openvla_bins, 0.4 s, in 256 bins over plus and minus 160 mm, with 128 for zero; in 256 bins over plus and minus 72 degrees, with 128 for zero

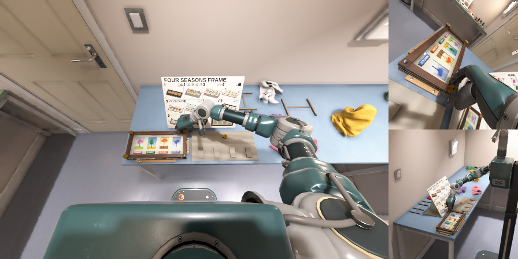R -51 12 744, 1 46 89, -100 -1 1, 29, tips 15 24 124, 23 69 125, 6 67 123, -10 40 66, -22 39 60. Base. Head 0 62. Camera 1495, 0 -47 -88

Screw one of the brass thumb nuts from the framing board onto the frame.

129 126 129 127 95 63 75 128 128 128 128 128 128 128 130 129 128 128 128 128 128 128 128 128 128 128 128
